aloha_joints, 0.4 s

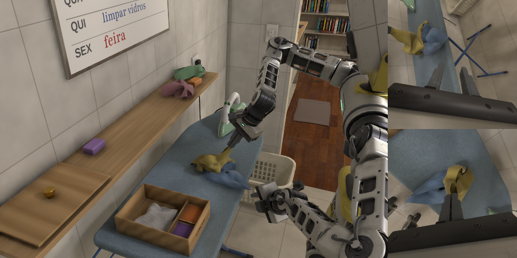R joints 104 15 -108 111 -111 77 40, 438 -11 1033, 47 -2 -88, 77 -49 42, 1. L joints 18 82 -61 141 26 -24 -53, 310 159 943, 48 -59 -65, -50 43 -75, 35. Torso joints 485. Base. Camera 236 941 1653, 30 -81 -50, -94 -33 -2
[0.308, 1.435, -1.069, 2.458, 0.461, -0.413, -0.931, 0.32, 1.819, 0.262, -1.887, 1.946, -1.929, 1.339, 0.703, 0.01, 0.485, 0.000, 0.000, 0.000]

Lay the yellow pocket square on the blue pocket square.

[0.303, 1.445, -1.069, 2.453, 0.454, -0.399, -0.930, 0.32, 1.767, 0.181, -1.931, 1.986, -2.021, 1.355, 0.834, 0.00, 0.485, 0.000, 0.000, 0.000]
